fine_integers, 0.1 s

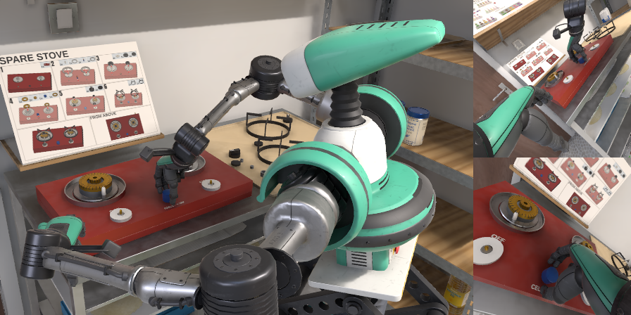R 492 40 82, 1 1 -100, 83 -56 0, 46, tips 15 16 125, 24 77 126, 6 77 125, -10 40 66, -21 39 59. L 478 382 120, 23 -32 -92, -52 76 -39, 90, tips 15 6 125, 21 -99 126, 4 -99 125, -12 -100 122, -28 -99 104. Base. Camera -115 938 729, 38 -81 -44, -89 -44 5
49182,4035,8221,-27666,-14783,-141,4606,1539,1610,12473,2406,7716,12565,635,7716,12532,-965,4012,6604,-2107,3877,5943,47839,38198,12016,-8817,28254,-5771,8989,1536,575,12476,2101,-9945,12565,407,-9882,12524,-1242,-9991,12159,-2801,-9934,10442,0,0,0

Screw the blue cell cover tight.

49084,4136,8283,-23526,-20718,-115,4607,1530,1621,12473,2405,7711,12566,635,7721,12527,-971,4014,6621,-2096,3942,5861,47850,38174,12057,-8818,28255,-5753,8993,1542,586,12493,2099,-9962,12561,406,-9898,12523,-1244,-9975,12161,-2814,-9989,10467,-3,-3,0
